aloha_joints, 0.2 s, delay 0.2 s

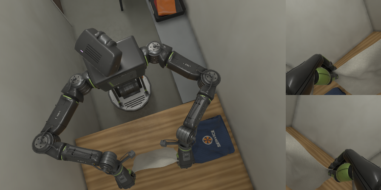R joints 112 45 -99 101 65 -61 66, 594 -159 374, 25 12 -96, 97 3 25, 0, tips 16 38 125, 22 50 126, 5 45 124, -13 47 122, -28 49 109. L joints 103 35 -89 91 64 -60 50, 625 98 373, 25 -9 -96, -94 23 -26, 0, tips 17 -42 125, 24 -53 126, 6 -47 126, -13 -47 122, -28 -49 109. Torso joints 444. Base. Camera 323 18 1218, -11 5 -99, 41 91 0
[1.805, 0.613, -1.547, 1.583, 1.125, -1.051, 0.879, 0.00, 0.017, -0.042, 0.125, 0.024, -0.053, 0.126, 0.006, -0.047, 0.126, -0.013, -0.047, 0.122, -0.028, -0.049, 0.109, 1.962, 0.784, -1.727, 1.770, 1.128, -1.061, 1.147, 0.00, 0.016, 0.038, 0.125, 0.022, 0.050, 0.126, 0.005, 0.045, 0.124, -0.013, 0.047, 0.122, -0.028, 0.049, 0.109, 0.444, 0.000, 0.000, 0.000]

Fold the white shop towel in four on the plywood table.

[1.803, 0.617, -1.547, 1.585, 1.123, -1.049, 0.878, 0.00, 0.019, -0.079, 0.105, 0.019, -0.032, 0.116, 0.005, -0.037, 0.120, -0.013, -0.047, 0.122, -0.028, -0.049, 0.109, 1.962, 0.784, -1.727, 1.770, 1.128, -1.061, 1.147, 0.00, 0.020, 0.076, 0.106, 0.019, 0.029, 0.115, 0.005, 0.038, 0.120, -0.013, 0.047, 0.122, -0.028, 0.049, 0.109, 0.444, 0.000, 0.000, 0.000]
